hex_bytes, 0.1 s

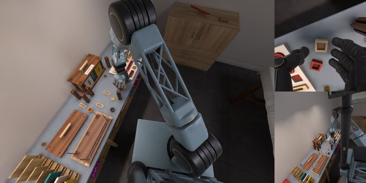R -128 883 566, 0 100 1, -70 1 -71, 53, tips 0 -40 176, 30 36 178, 0 37 178, -30 35 178. Base. Camera 1724, 0 87 49, 100 0 0

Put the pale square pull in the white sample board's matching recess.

801805814800800800ACF80080C7FC8008008008007EA7FC800800800800800800
